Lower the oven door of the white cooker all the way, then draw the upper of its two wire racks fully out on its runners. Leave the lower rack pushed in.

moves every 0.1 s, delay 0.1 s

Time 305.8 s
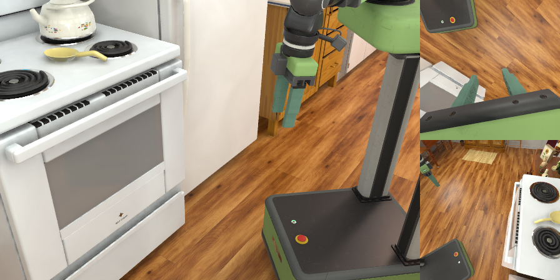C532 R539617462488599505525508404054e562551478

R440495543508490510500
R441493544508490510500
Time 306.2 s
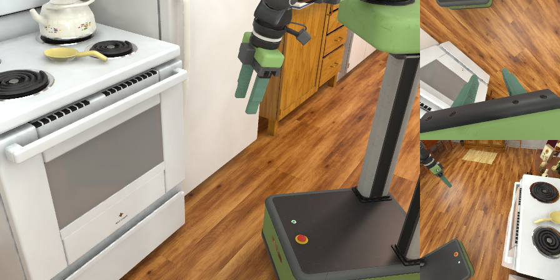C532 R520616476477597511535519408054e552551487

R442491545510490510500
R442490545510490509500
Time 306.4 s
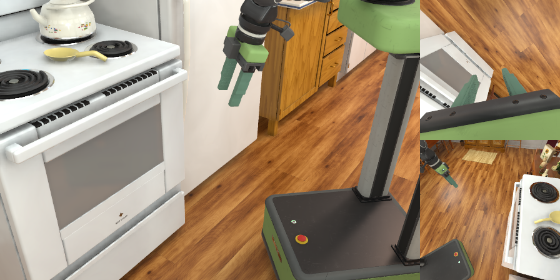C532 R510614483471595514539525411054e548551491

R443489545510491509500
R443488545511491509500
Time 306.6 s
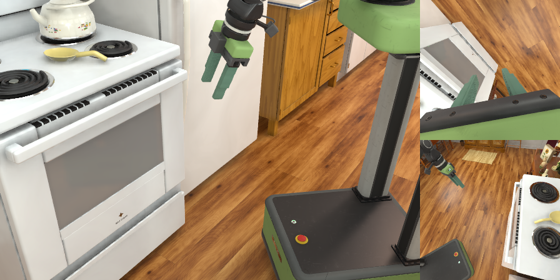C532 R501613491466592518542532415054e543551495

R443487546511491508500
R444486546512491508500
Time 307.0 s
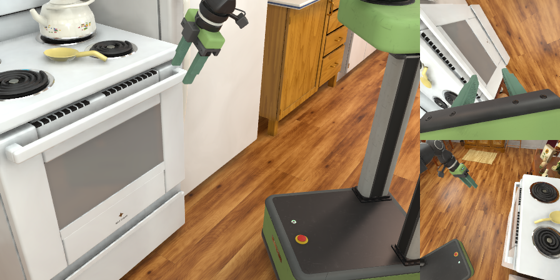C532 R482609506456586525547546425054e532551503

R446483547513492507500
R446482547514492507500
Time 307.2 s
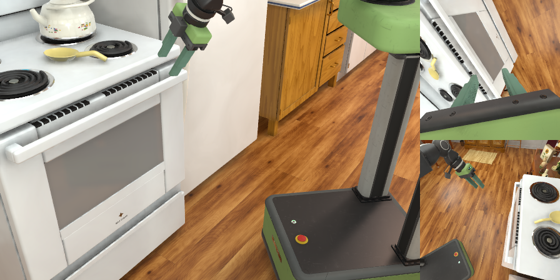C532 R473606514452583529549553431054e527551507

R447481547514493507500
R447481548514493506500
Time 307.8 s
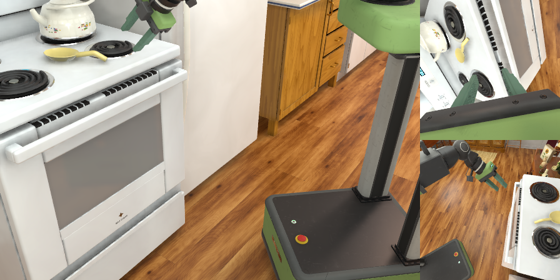C532 R447597538440569541550572451054e510551520

R459481540513496504500
R469484530510497503500
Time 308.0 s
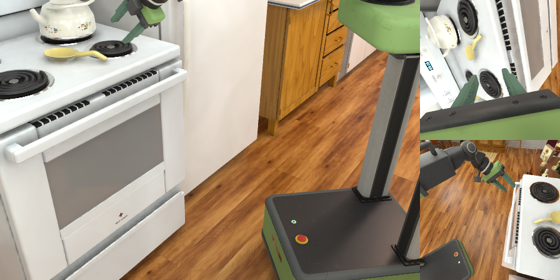C532 R439594545438565544550576459054e505551524

R481489519507498502500
hold
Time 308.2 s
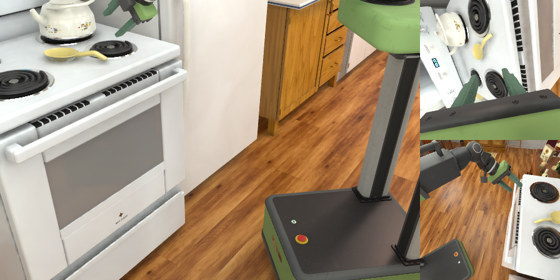C532 R435592549436562546549579463054e502551526

hold
hold
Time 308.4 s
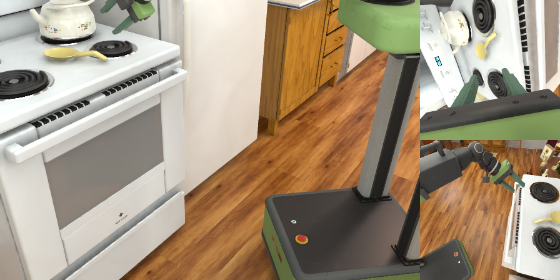C532 R435592550436561547549580464054e501551526

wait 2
R500501500
R500505500e500505500
R500510500e500510500
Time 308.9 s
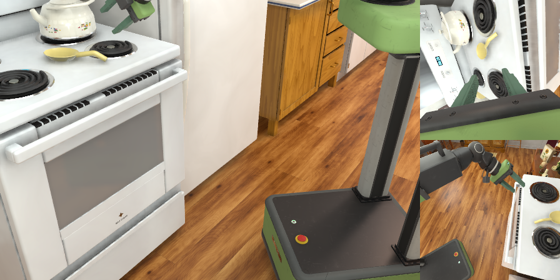C532 R435592550436561547549579464054e501551526

R499517500e500517500
R499522500e500522500
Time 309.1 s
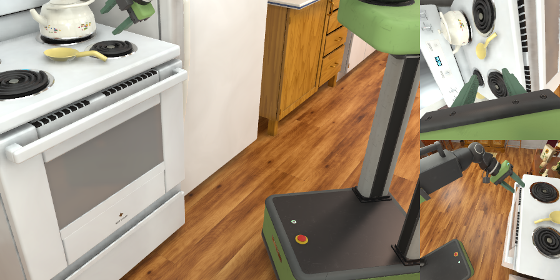C532 R435593550436561547549580464054e501554526

R500528500e499526501
R500533500e498528501
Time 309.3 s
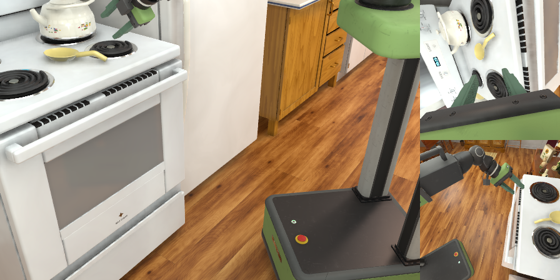C532 R435597550436561547549580464054e501558526

R500535500e498529501
R500534500e498529501
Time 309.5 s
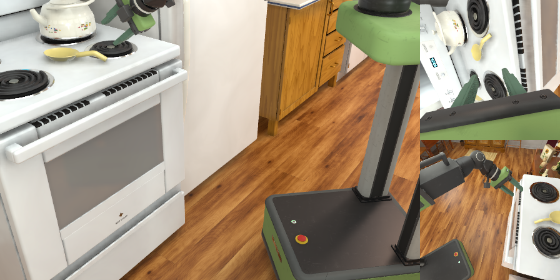C532 R435603550436561547549579464054e501563526

R500533500e499529501
R500532500e500529501
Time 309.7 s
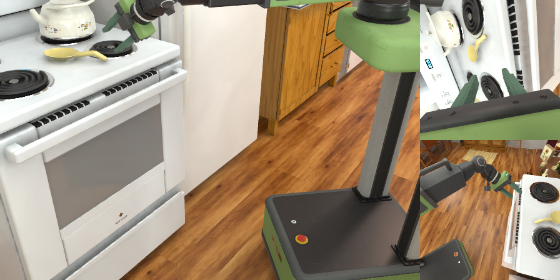C532 R435608550437562547550579463054e501568526

R500531500e500529500
R500533500e499529501
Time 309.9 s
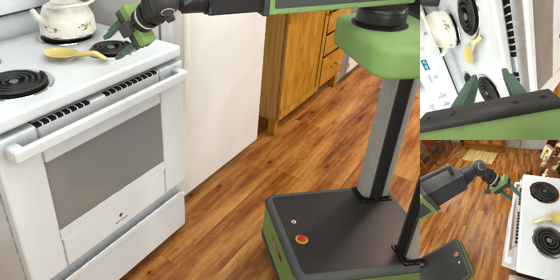C532 R435613550437562546550578463054e501573526

R500533500e499529501
R500533500e499529501
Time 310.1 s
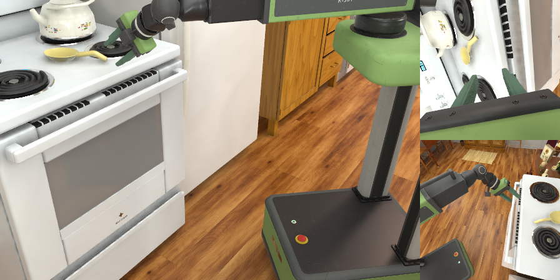C532 R435618550437562546550578463054e501578526

R500532500e500529500
R500531500e500529500
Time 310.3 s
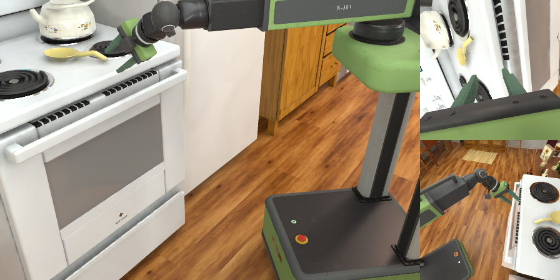C532 R435623550437562546550578463054e501583526

R500531500e500529500
R500532500e500529500
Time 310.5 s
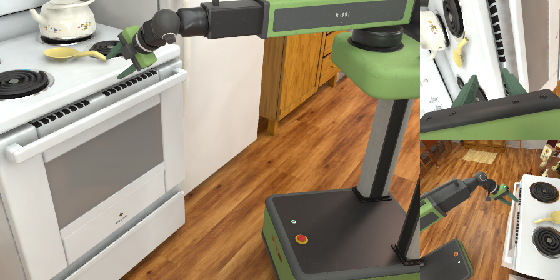C532 R435628550437562546550578463054e501588526

R500532500e499529500
R500532500e499529500
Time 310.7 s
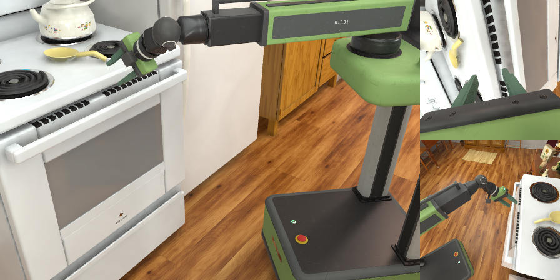C532 R435633550437562546550578463054e501593526

R500531500e500529500
R500532500e499529500
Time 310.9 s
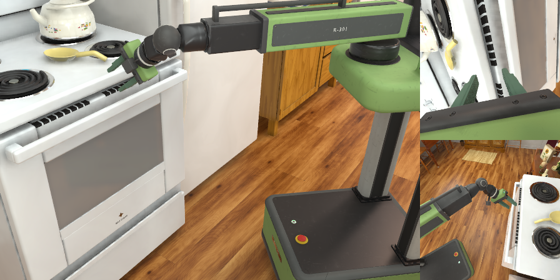C532 R435638550437562546550578463054e501598526

R500532500e499529500
R500531500e500529500
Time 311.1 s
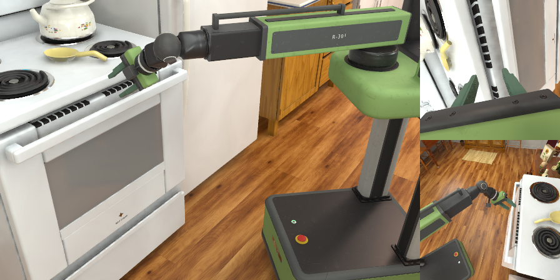C532 R435643550437562546550578463054e501603526

R500527500e501529499
R500522500e502526499
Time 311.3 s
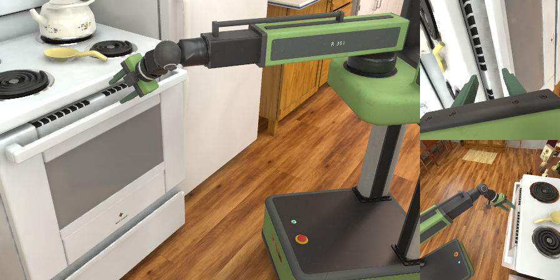C532 R435648550437562547550579463054e501608526

R500516500e501519499
R500509500e500510500
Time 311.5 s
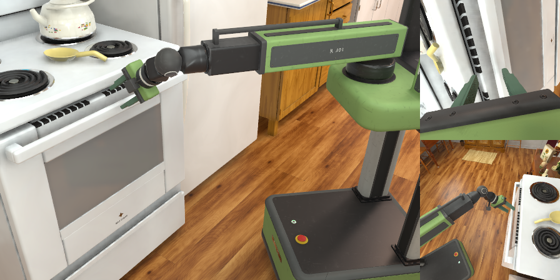C532 R435652550436561547549579464054e501612526

hold
hold
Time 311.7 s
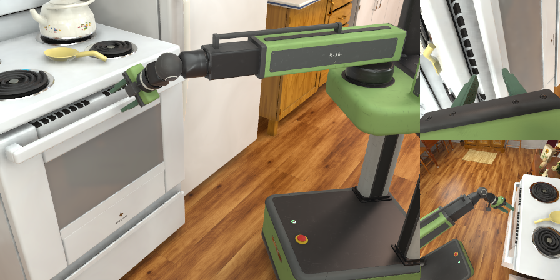C532 R435653550436561547549580464054e501613526

hold
R498505500498501498500
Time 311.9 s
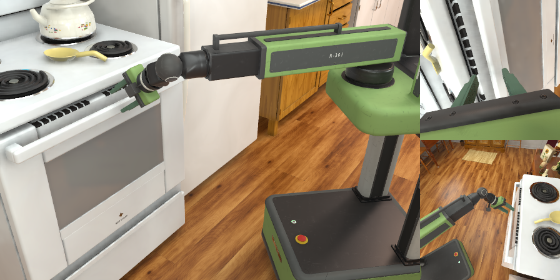C532 R435653550436561547549580464054e501612526

R497509500497501496500
R493515502495501494500
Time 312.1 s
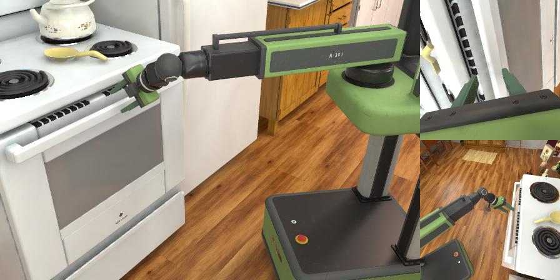C532 R434654550437562547550578463054e500612526

R491518505494501492500
R490519506494500492500
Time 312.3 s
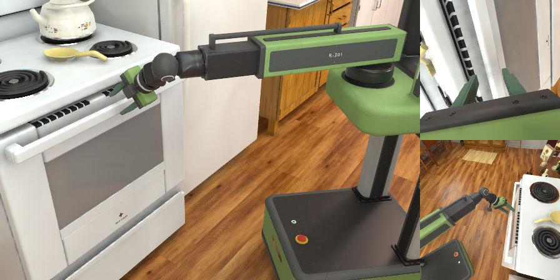C532 R433657551440566545553575460054e497612528

R491517506494500492500
R493515505495500493500
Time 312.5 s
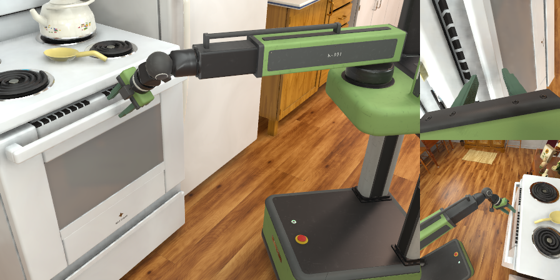C532 R431660551443571543556571457054e493613530

R495512504495500493493
R496510502496500495500
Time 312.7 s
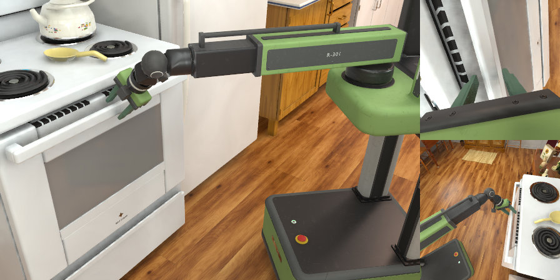C532 R430662552446574541559567455048e490613532

R498508501497500496493
R501504499
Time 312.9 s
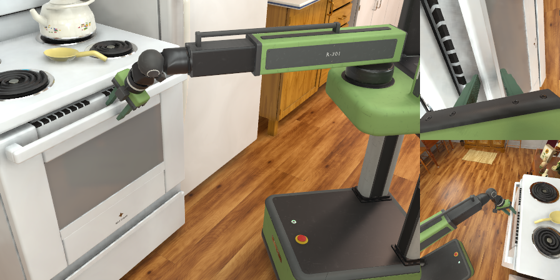C532 R430664552448576539561565454041e489613533

R505502497500500499493
R511501492500500500500
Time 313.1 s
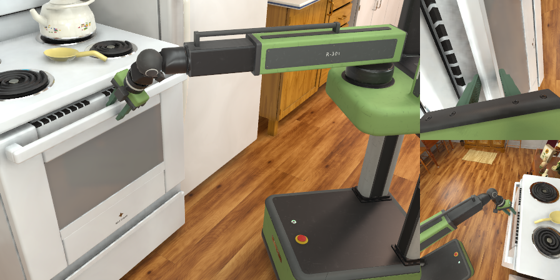C532 R430664553449577539561564454038e488612533

R518502487499500499500
R526504481498500498500
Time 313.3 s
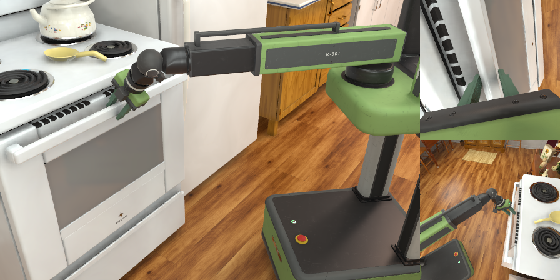C532 R431664552449577539561564454038e490613532

R531506476498500497493
R537508472496500495500
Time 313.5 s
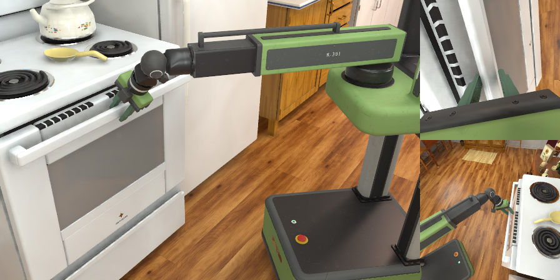C532 R435664548449577538562563454037e493613530

R540511470495500494500
R542514469494500492500
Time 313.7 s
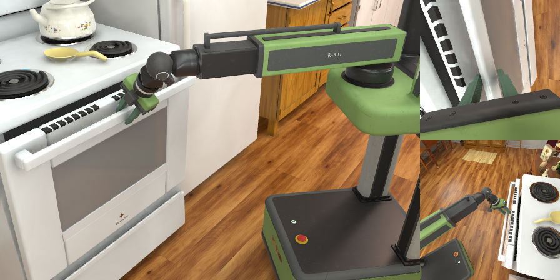C532 R441666544451579536564561452035e498613527

R541516469493500491493
R540518470492501489500
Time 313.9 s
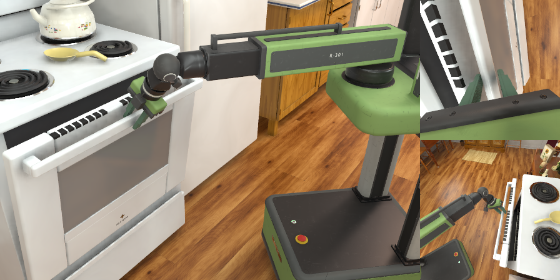C532 R448668539455583533566556450031e502613525

R538518471491501488493
R531516476492500489500
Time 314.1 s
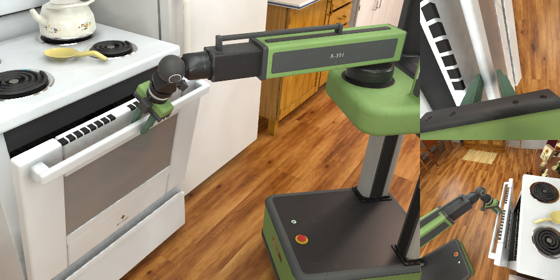C532 R454671535460587530569550448027e504613523

R521511483494500492506
R513504489497500497500
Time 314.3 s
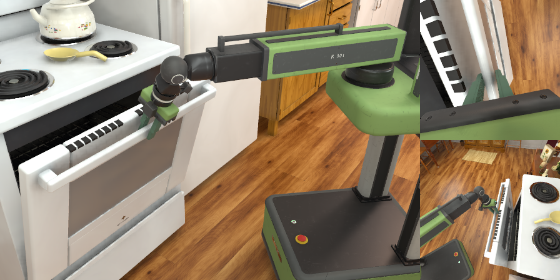C532 R458673531465590526572544446030e505613522

R507498494501500502500
R506490494505500508500
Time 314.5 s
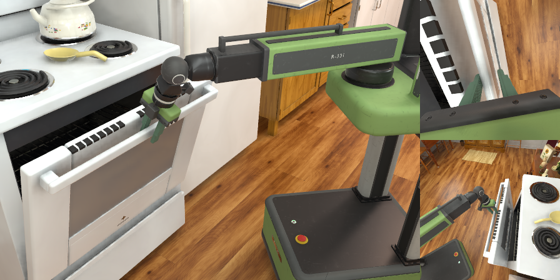C532 R459673531465590526572544446034e506613522

R507481494509500512500
R507475494512500516500
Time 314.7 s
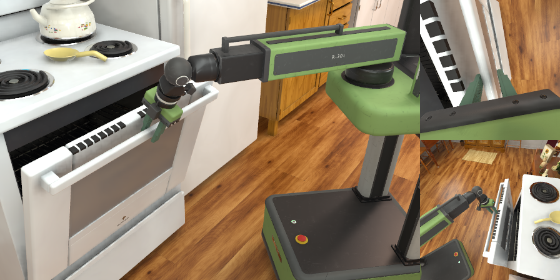C532 R460671530460587530569550448033e510613519

R507470495513500517493
R503467497514500518500
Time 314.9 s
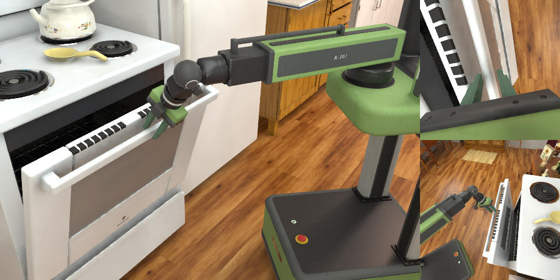C532 R461666529452580536564560452033e516613515

R499465500513500518500
R488464508513500517500
